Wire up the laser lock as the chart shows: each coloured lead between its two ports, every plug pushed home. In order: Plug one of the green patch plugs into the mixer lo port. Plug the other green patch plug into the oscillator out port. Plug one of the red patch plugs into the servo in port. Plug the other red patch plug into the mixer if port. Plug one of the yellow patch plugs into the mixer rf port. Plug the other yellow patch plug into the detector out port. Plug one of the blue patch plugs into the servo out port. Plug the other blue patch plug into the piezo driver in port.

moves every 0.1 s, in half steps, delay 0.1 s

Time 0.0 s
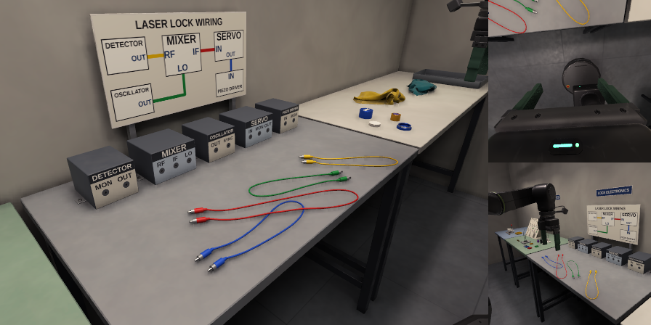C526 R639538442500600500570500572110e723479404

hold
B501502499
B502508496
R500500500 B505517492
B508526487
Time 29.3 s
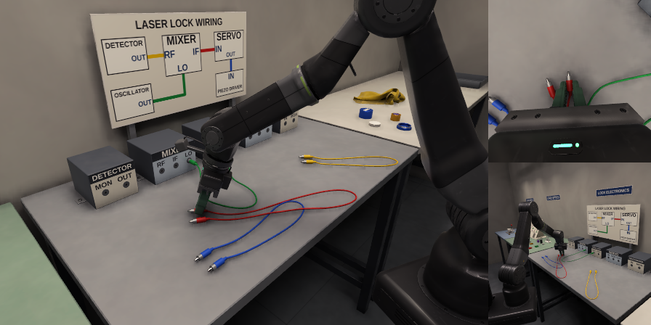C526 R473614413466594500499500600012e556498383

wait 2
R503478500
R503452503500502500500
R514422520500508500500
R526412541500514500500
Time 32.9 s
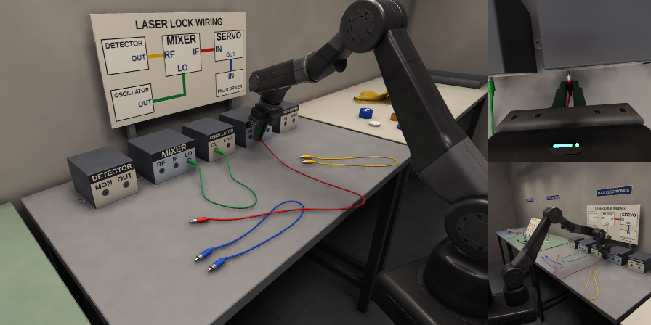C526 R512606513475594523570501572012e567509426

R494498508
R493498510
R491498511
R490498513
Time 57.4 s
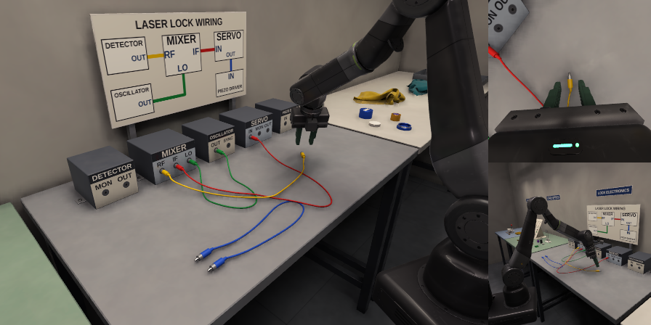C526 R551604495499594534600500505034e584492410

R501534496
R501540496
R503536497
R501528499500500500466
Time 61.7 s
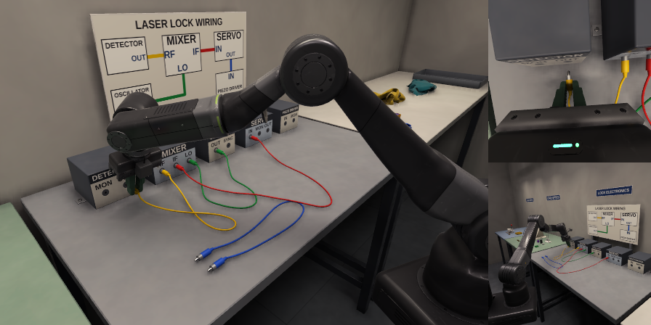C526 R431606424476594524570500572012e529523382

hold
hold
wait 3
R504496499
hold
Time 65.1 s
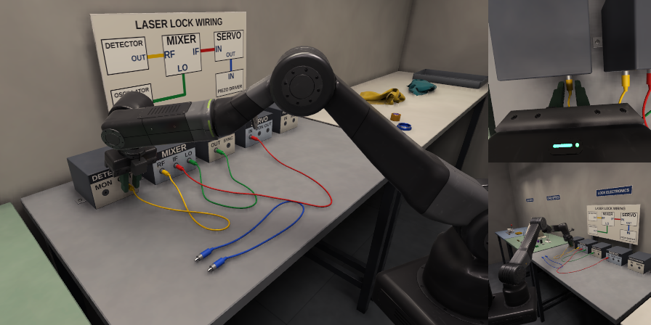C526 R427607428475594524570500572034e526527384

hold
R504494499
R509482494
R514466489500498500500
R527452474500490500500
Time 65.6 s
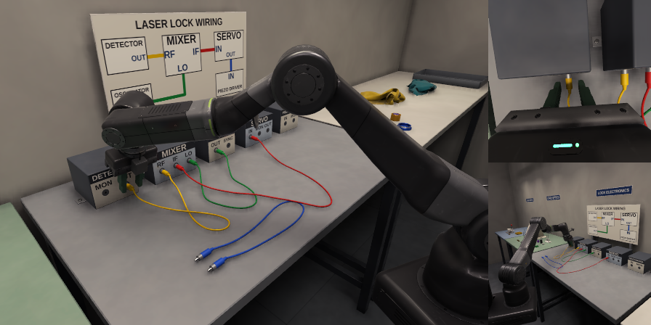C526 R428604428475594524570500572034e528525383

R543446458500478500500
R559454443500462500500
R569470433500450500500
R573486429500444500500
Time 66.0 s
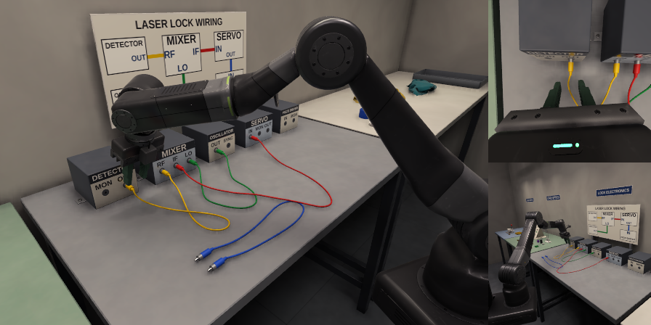C526 R438595418470594519553500585034e541509379

R575496428499440499500
R576500426499440499500
R578500428499440499500
R578500428501440499500
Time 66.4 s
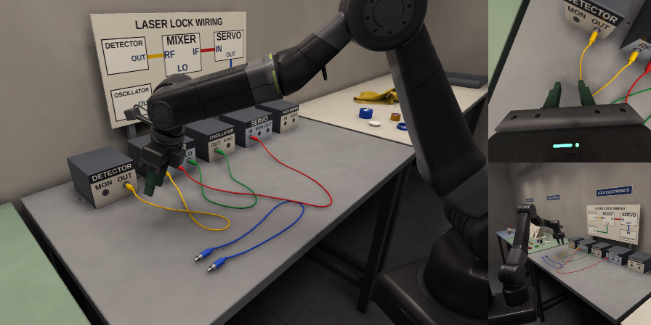C526 R453594402465594504512500599034e555498375

R576502426501440499500
R578504428499440499500
R576504432499440499500
R568508438499440499500
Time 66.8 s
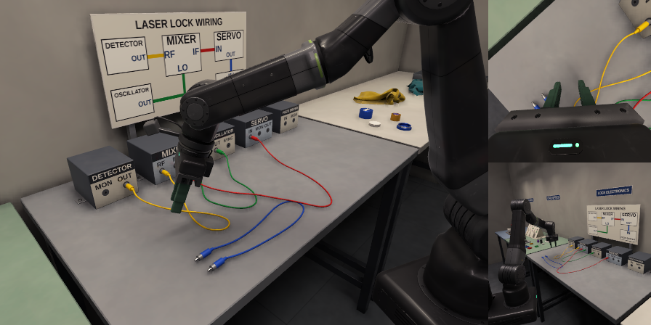C526 R469595387467594489469500595034e566491372

R559512446500440500500
R545520460500448500500
R532524472499460499500
R519524485500474497500
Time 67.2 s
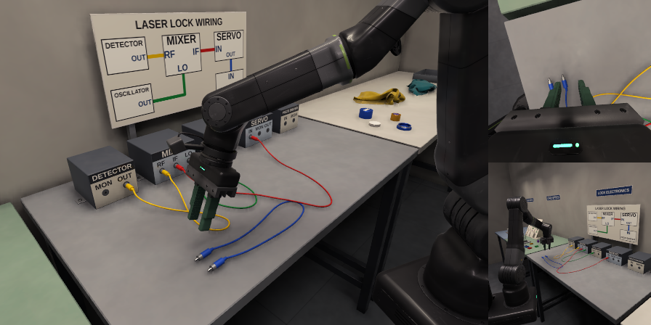C526 R480599376474594478434499575034e569490371

R509520494500486500500
R503514500
R501506501500500500500
R501502501
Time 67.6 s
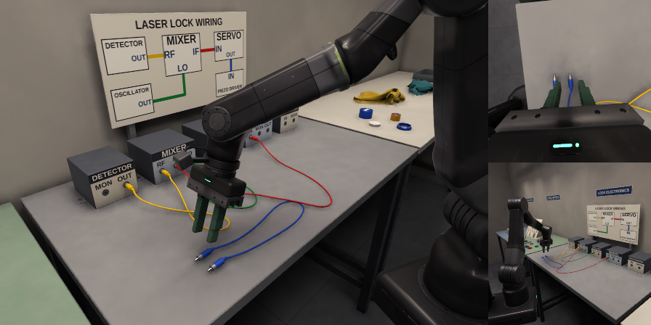C526 R481603375476594475427500569034e567491371

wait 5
R501498501
hold
hold
hold
R501510501
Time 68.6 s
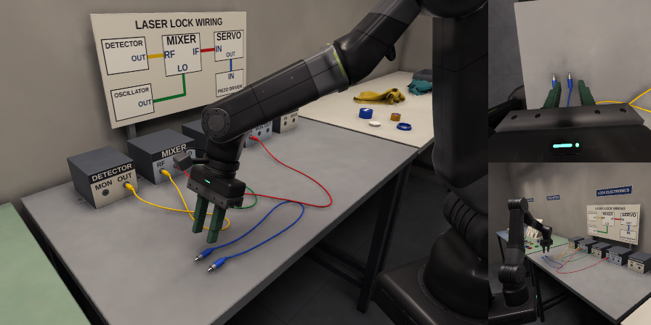C526 R481603375476594475428500569034e567491371

R501524501
R501536501
R501540501
R503536500
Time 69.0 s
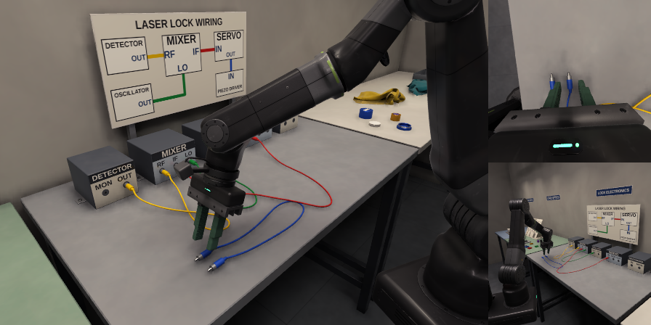C526 R481610375476594475428500569034e563493372

R503528500500498500466
R503516500
R501508501
hold
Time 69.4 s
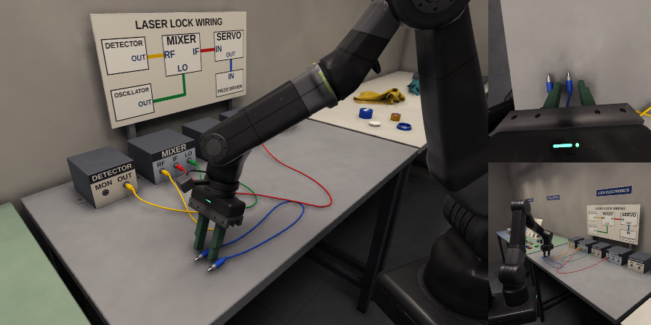C526 R481614375477594475427500568034e560494372

hold
hold
hold
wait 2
R503478500500502500500
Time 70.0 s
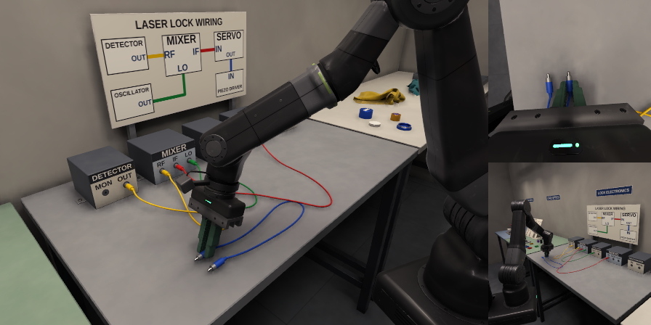C526 R481614375477594475427500568012e560494372

R503452503500504500500
R510424519500510500500
R516412543500518500500
R531432578500528500500
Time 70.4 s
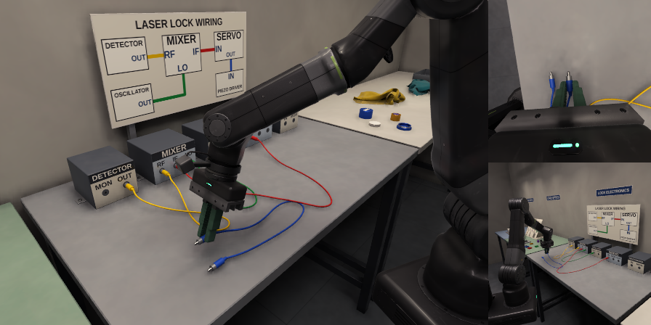C526 R483600380475594477433500574012e570489373

R542466607500532500500
R549492622500536500500
R549500625500536500500
R552504625501536499500
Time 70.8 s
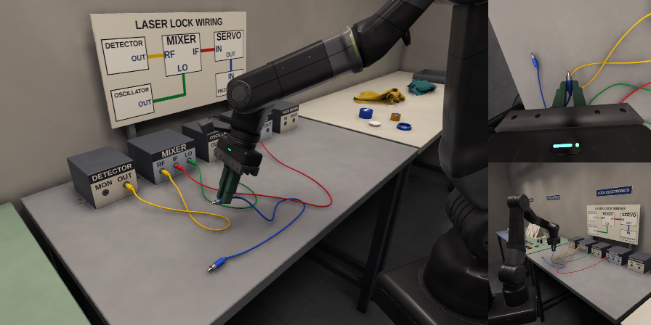C526 R493596404470594483453500588012e578487379

R552506625501536499500
R552506625501536499500
R552506625501536501500
R550504627501536501500
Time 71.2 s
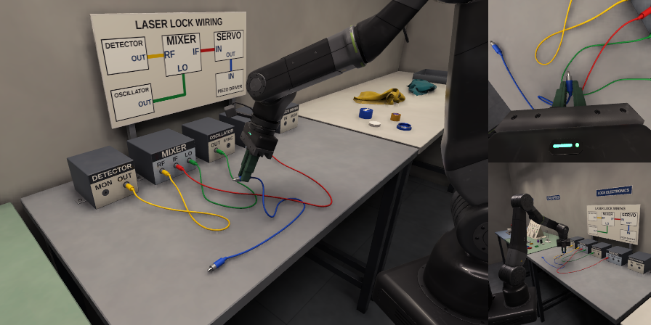C526 R503597430466594492478500598012e581487387

R552504625501536499500
R552506625501536499500
R552504625501536499500
R552504625501536499500
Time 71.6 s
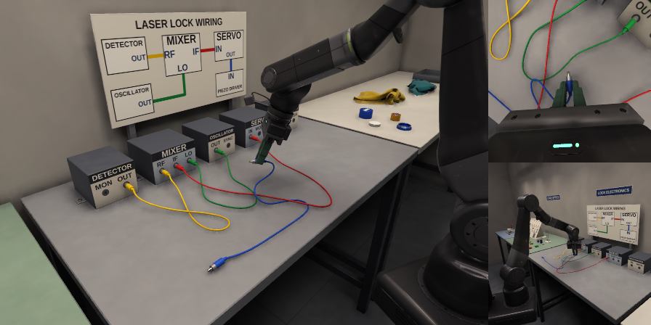C526 R514599457466594501504501600012e581489397

R550504627503536500500
R552506625501536501500
R552504625500536500500
R552504625501536499500
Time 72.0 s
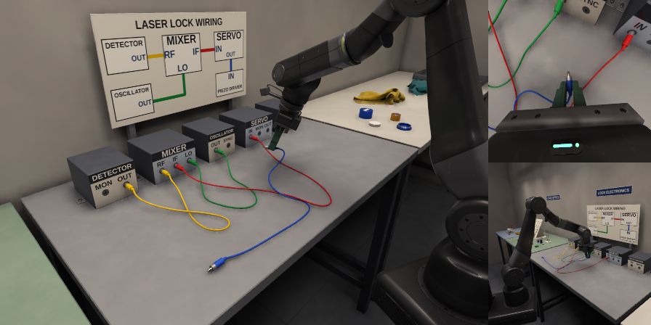C526 R525600484467594510530501595012e581493410

R550506624501536499500
R543506620503536500500
R533508612501536501500
R520510598500536500500
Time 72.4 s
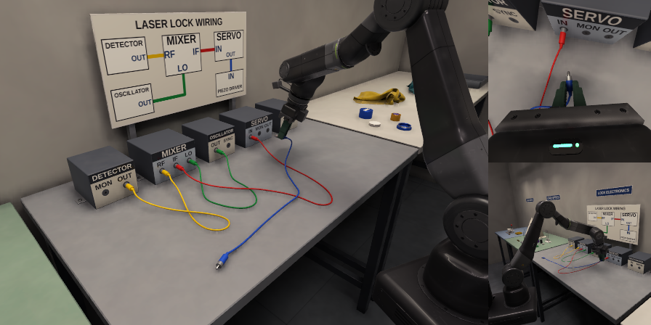C526 R535601510471594518554500584012e581500423

R507514582501532499500
R493514562503524500500
R484514546501516501500
R482510531
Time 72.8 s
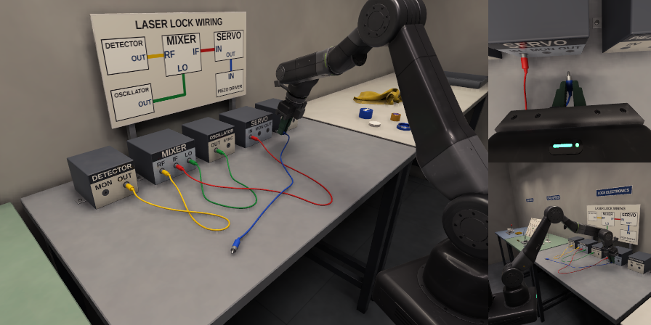C526 R534605524475594523569500572012e577508432

R484508518
R489504508
R494502503
R499498501
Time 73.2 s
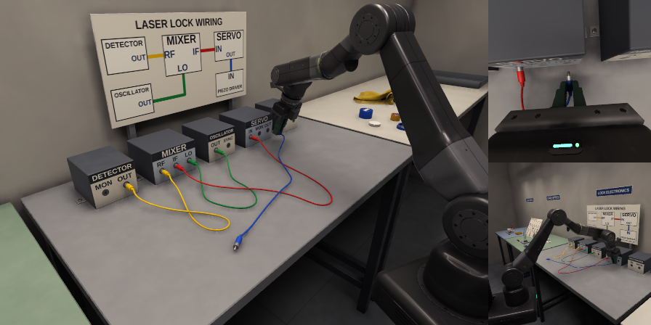C526 R532606527475594523570500572012e575511435

hold
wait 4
R500498497
hold
hold
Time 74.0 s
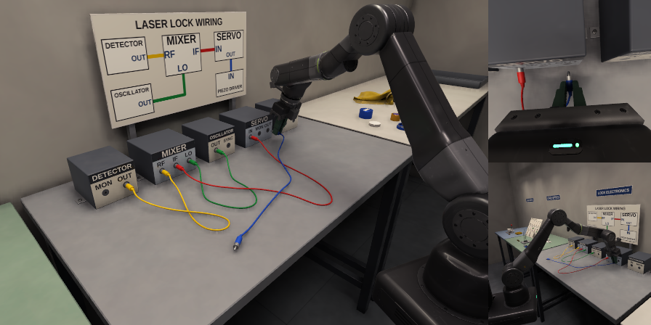C526 R531606527475594523570500572012e575511435

hold
R497498503
R493500507501500499500
R489500508
R489498508
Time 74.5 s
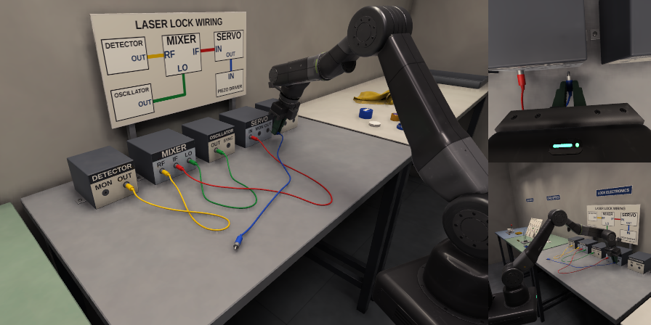C526 R530606529476594524570499572012e574513435

R490498510501502501500
R491500508
R491498506
R491498508
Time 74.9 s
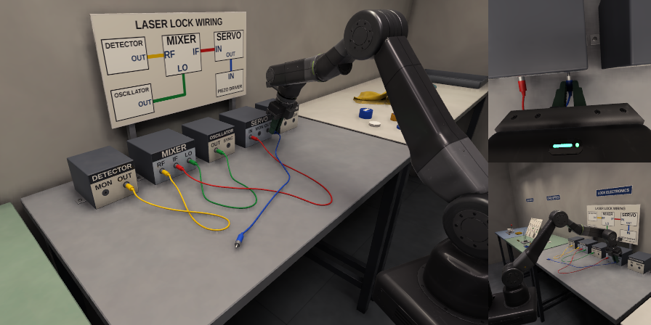C526 R528606530476594524570500571012e573514437

R488498511
R487498513
R486500514
R484500515
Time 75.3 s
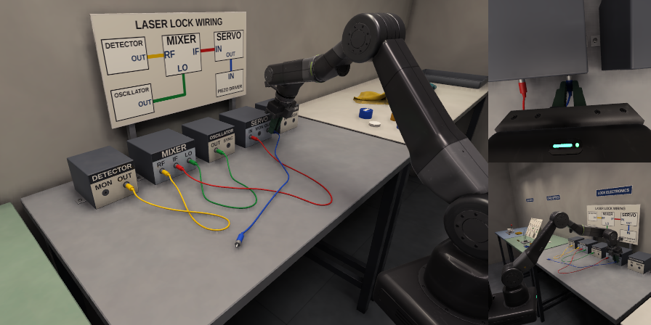C526 R527606531477594523570500571012e572516438

R487500513
R488498511
R494498506
R500498500
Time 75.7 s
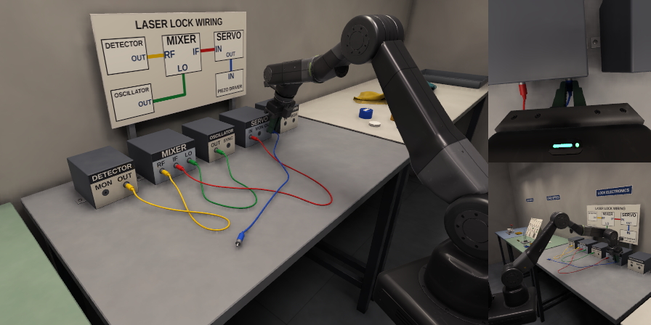C526 R527606532477595523570500571012e572516438

R503498497
R503498494
hold
hold
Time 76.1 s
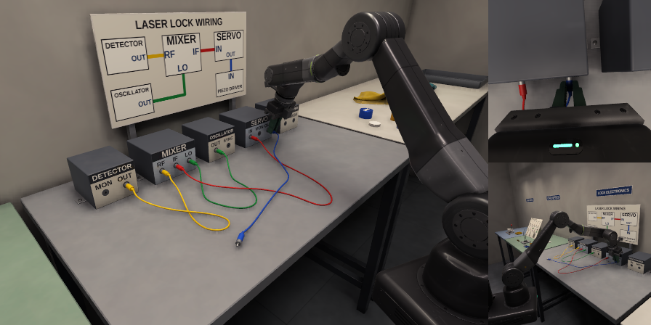C526 R527606532476594525570499571012e572515437

R503498494500498500522
hold
hold
hold
hold
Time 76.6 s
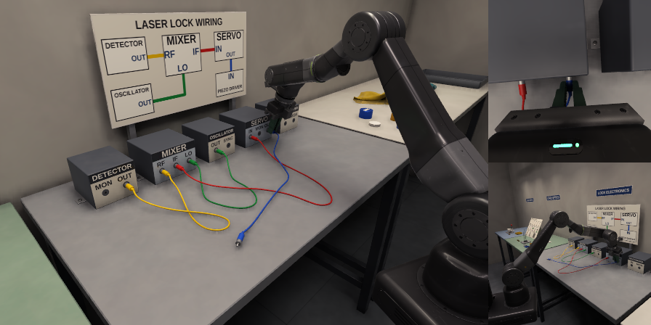C526 R527607531475594525570499572026e573514437

R501498499
R501496499
R506478492
R510456479500498500500
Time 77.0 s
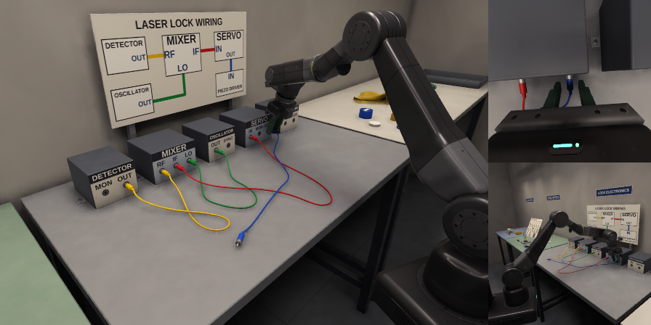C526 R528605530476594525570499572034e573514436

R505444445500490500500
R496448409500478500500
R484462379500464500500
R477478367499452499500
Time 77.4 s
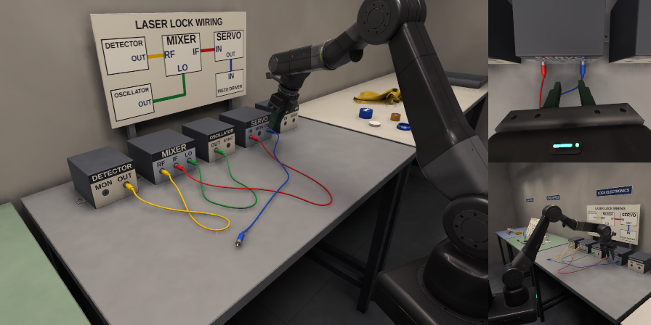C526 R527595513472594521558499582034e577502423

R471492361499446499500
R470498359499444501500
R469500358499444501500
R470500359499446499500
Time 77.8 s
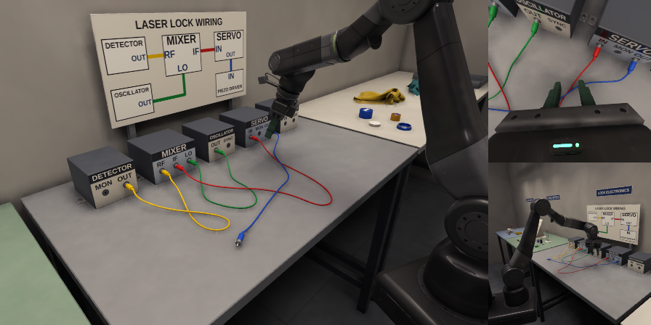C526 R520594484466594508521499598034e580493409

R470502359499446499500
R471502358497444500500
R471500358499444501500
R471500358500444500500
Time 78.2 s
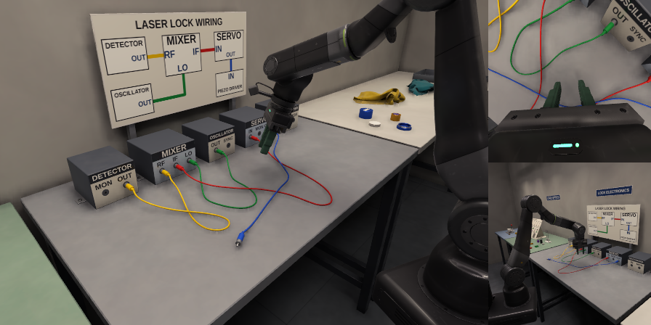C526 R513594454466594494482499598034e582488397

R471500358500444500500
R471500361499444499500
R473500362497446500500
R473502362497446500500
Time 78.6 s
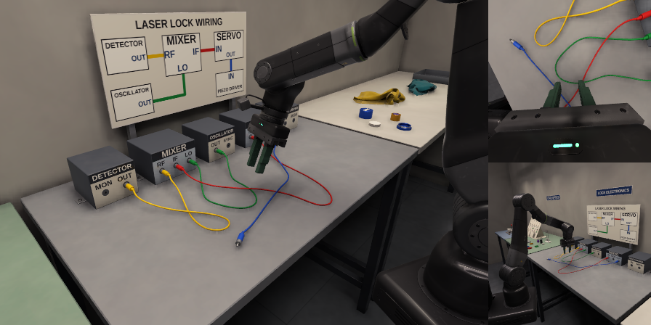C526 R506595425472594482444499583034e582486387

R475502368499444501500
R477504378500444500500
R482508395499446499500
R486512411497446500500
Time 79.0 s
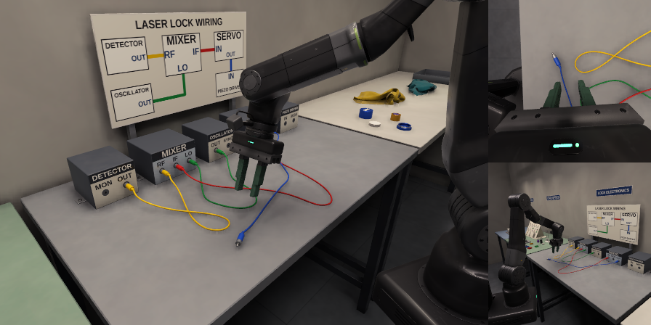C526 R501596399482594472416500554034e579486380

R490516432499452501500
R492520449500462500500
R496524470500474500500
R499522487499486501500
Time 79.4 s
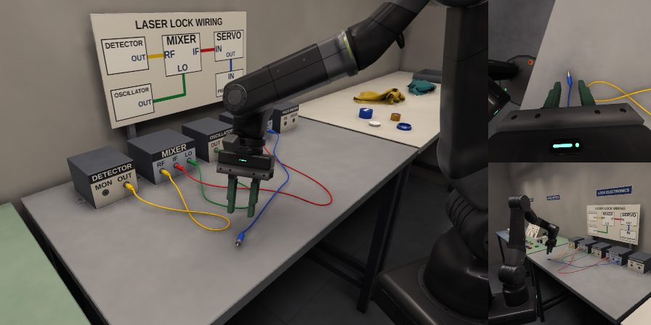C526 R499600387491594468404500528034e573488378

R501516499
R503508500
hold
hold
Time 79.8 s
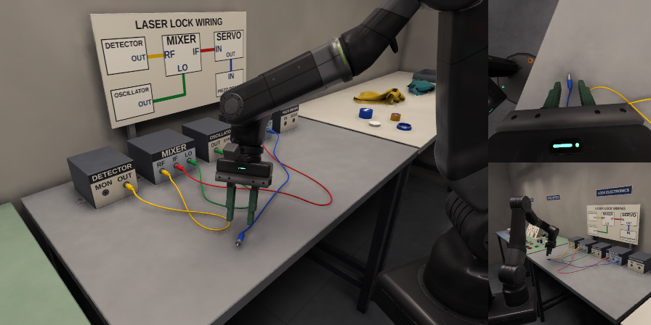C526 R499603387491594467403500526034e571489378

hold
hold
hold
R503500503
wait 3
R501510501
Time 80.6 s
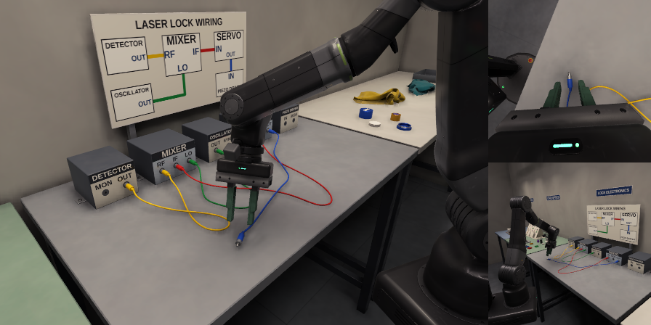C526 R499603387491594467403500526034e571489378

R503522503
R503534503
R504538501
R503536500
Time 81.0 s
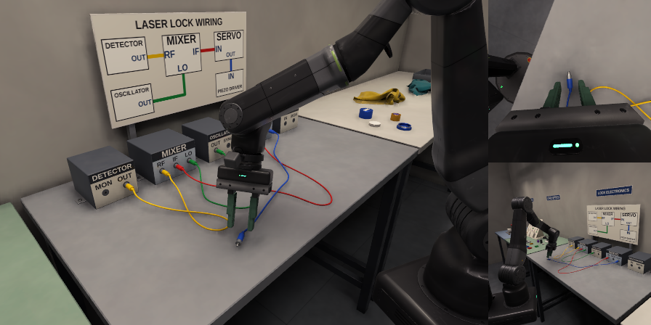C526 R499610388491594467403500526034e567491379

R503528500500500500466
R501516501
R501508501
hold
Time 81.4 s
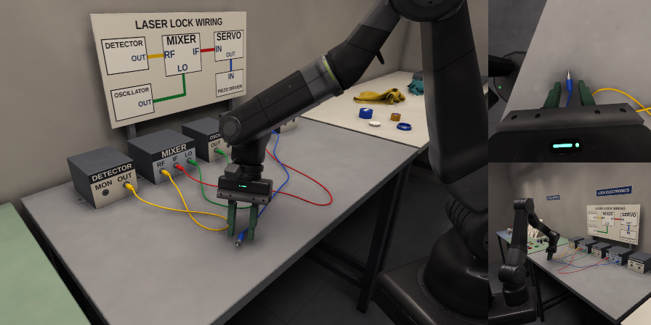C526 R499614388491594467403500526025e565492380

hold
hold
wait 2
R503476500
R503450503500504500500
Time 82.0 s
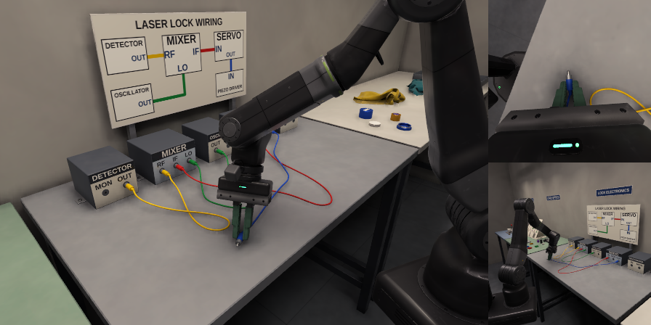C526 R499613388491594467403500526012e566492380

R510422521500514500500
R518414544500524500500
R531434581500536500500
R543468611500544500500
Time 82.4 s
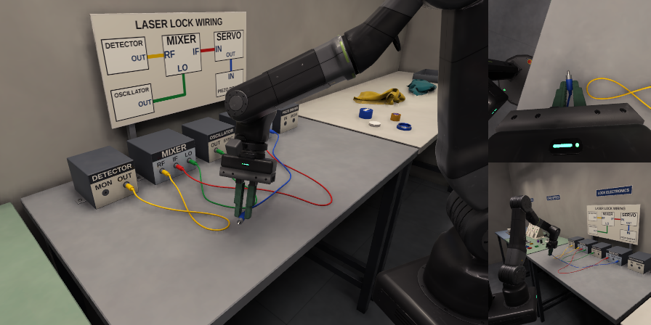C526 R502598395487594469408500538012e578487380

R549492628500546500500
R550502630500546500500
R550506630501546499500
R550506630501548499500
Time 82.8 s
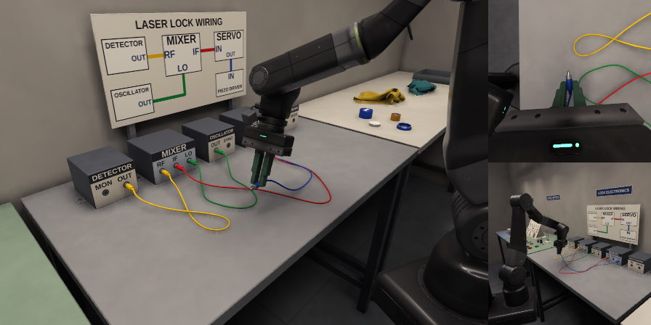C526 R513596425476594475429500570012e583486388

R551506631501548499500
R551506631500548500500
R551506631500548500500
R551506631501548499500
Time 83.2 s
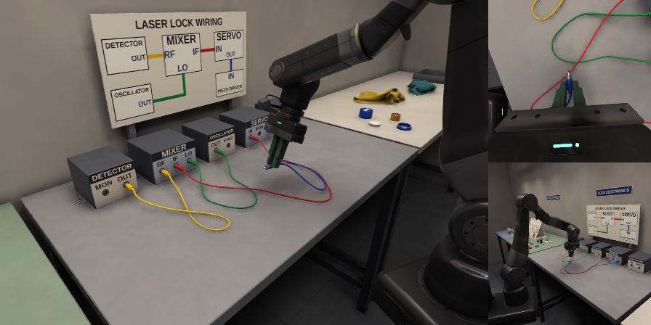C526 R523598449469594483453501588012e585488399

R551504631503546500500
R551504631503546500500
R551506631501548499500
R551506631500548500500
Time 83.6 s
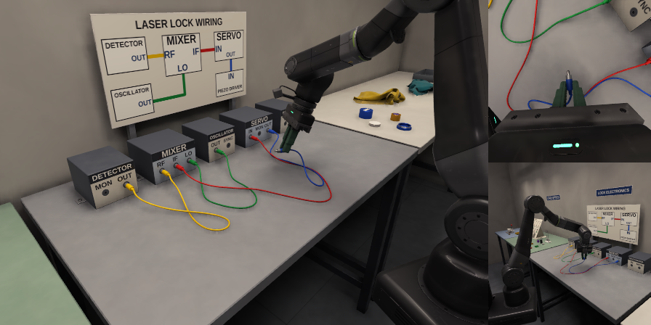C526 R534598477466594495486500599012e586492411

R553504630501548501500
R553504630503548500500
R552504628501548499500
R550506630501546499500
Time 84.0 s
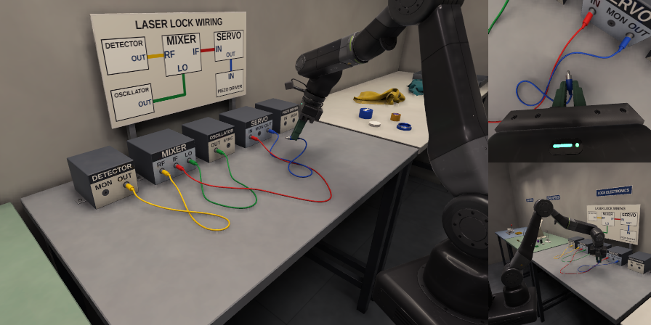C526 R547600508467594508526500597012e588499425

R543508625500546500500
R533510618501548501500
R519510604503546500500
R508512586503540500500
